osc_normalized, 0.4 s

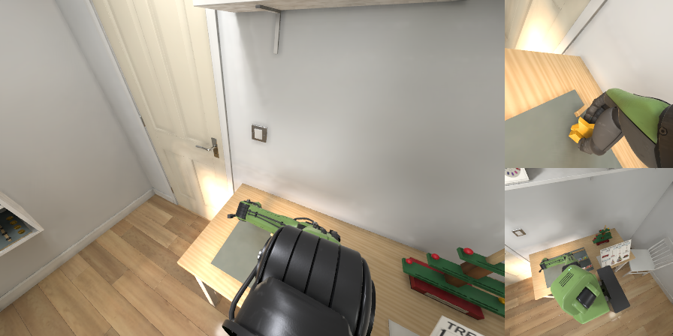R 339 -548 51, -24 -9 -97, 36 -93 0, 32, tips 15 23 125, 24 70 125, 6 71 126, -10 40 66. Base. Head -60 39. Camera 93 -75 822, 39 -68 -63, -87 -50 0

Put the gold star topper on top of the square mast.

[0.000, 0.006, -0.008, 0.005, 0.000, 0.000, 0.32, 0.000, 0.000, 0.000, 0.000, 0.000, 0.000, 0.000, 0.000, 0.000, 0.000, 0.000, 0.000, 0.000, 0.000, 0.000, 0.000, 0.000]
